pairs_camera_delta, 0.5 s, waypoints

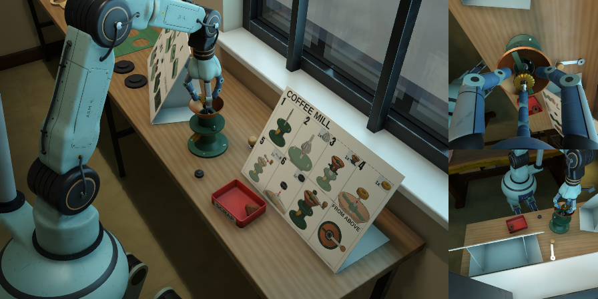R -55 -152 1361, 1 74 68, 95 21 -24, 48, tips 0 -32 147, 28 16 147, -28 16 147. Camera 988, -1 -74 -67

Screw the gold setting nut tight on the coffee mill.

position x=+0 y=+0 z=+0 rotation rx=-0.6 ry=-45.1 rz=-41.5 grip=-1 thumb thumb_x=+0 thumb_y=+0 thumb_z=+0 index index_x=+1 index_y=+0 index_z=+0 middle middle_x=+0 middle_y=+0 middle_z=+0
